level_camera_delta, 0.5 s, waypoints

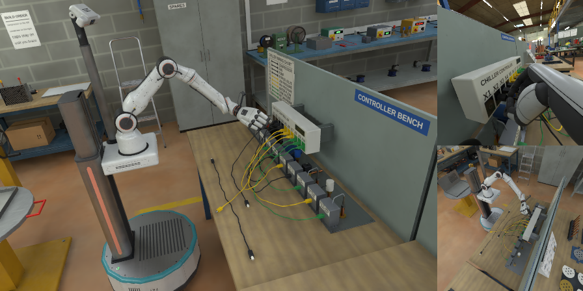R 218 719 1540, 80 60 -5, 21 -36 -91, 0, tips 23 54 155, 27 75 157, 9 62 102, -14 58 91, -30 56 82. Base. Camera 912, -5 47 88, 99 11 0

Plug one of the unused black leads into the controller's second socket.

R512499505500500500501t502507497i501493496m500500496r500500498l500501497 B500500500
